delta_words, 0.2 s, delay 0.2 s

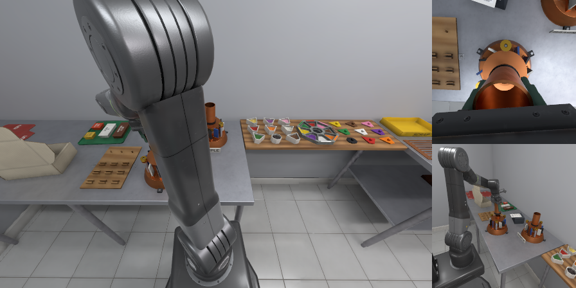R -255 424 501, -2 98 17, 99 0 12, 59. Base. Head -6 42. Camera 646, 0 67 74, 100 0 0

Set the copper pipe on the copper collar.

R right 1 down 19 away 1 close 8 B500500500
